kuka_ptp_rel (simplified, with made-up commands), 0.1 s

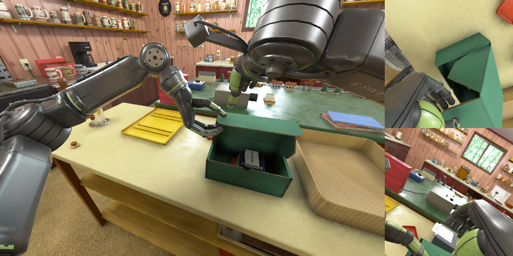R joints 118 24 -72 108 -119 101 -93, 477 -27 296, 44 12 -89, 90 -13 42, 52, tips 15 14 124, 21 80 125, 4 81 125, -13 81 122, -27 83 109. L joints 105 34 -75 90 124 -79 159, 467 -2 224, 5 -97 -24, 13 -23 96, 21, tips 15 -28 124, 21 -65 125, 4 -65 125, -13 -62 121, -27 -65 109. Torso joints 243. Base. Head 10 32. Camera 111 15 414, 84 14 -53, 17 -99 0

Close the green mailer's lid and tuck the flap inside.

R: GRIP(52.2)
L: PTP_REL {A1 -0.03, A2 0.10, A3 0.02, A4 0.02, A5 0.01, A6 -0.04, A7 -0.07}
L: GRIP(23.4)
L: SET_index({index_x -0.3, index_y 1.3, index_z 0.3})
L: SET_ring({ring_x -0.1, ring_y -1.5, ring_z 0.5})
